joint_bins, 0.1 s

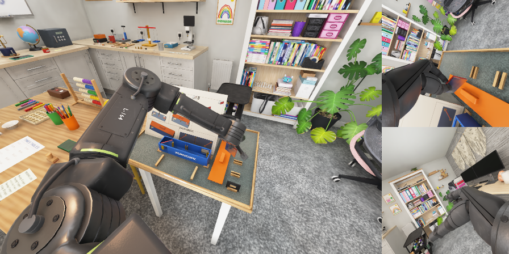R joints -11 38 48 130 83 -48 52, 432 -372 366, 62 77 -15, 77 -56 31, 81, tips 13 -10 103, 18 89 104, 3 90 105, -11 90 102, -24 88 86. L joints 105 41 -124 107 46 -60 68, 572 200 126, 8 32 -94, -98 20 -2, 0, tips 12 -34 105, 13 -48 106, 5 -37 58, -8 -35 51, -18 -33 46. Torso joints 696. Base. Head 40 39. Camera 119 54 597, 60 49 -63, 64 -77 0

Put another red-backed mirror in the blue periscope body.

129 130 128 128 127 127 131 255 128 128 128 128 128 128 128 128 128 128 128 128 128 128 128 130 141 127 132 130 146 102 1 128 128 128 128 128 128 128 128 128 128 128 128 128 128 128 125 128 128 128 128 128
